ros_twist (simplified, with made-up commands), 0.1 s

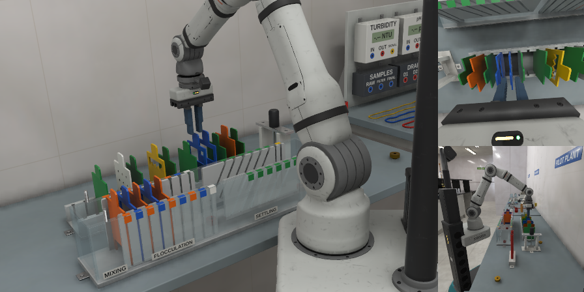R 403 -383 984, 0 -1 -100, 76 65 0, 17. Base. Camera 138 931 1422, 14 -93 -35, -99 -13 -7

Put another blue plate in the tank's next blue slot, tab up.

twist: {linear: {x: -0.003, y: -0.006, z: -0.079}, angular: {x: 0.00, y: 0.00, z: 0.00}}
gripper: {position: 0.017}
cmd_vel: {linear: {x: 0.000, y: 0.000}, angular: {z: 0.00}}
